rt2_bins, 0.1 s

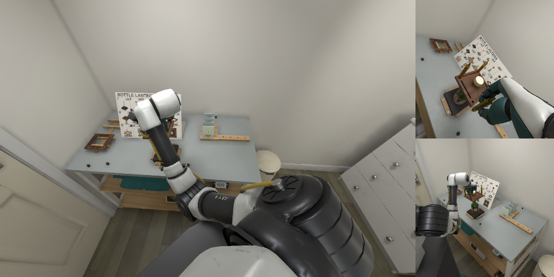R 538 -230 1032, 4 -2 -100, 97 -25 4, 6, tips 14 37 124, 24 59 125, 7 57 125, -10 42 57, -22 41 52. Base. Head -41 46. Camera 63 -56 1476, 51 -46 -73, -66 -75 1

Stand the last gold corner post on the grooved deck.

0 135 126 125 130 127 128 255 128 128 128 128 128 128 128 128 128 128 128 128 128 128 128 128 128 128 128 128
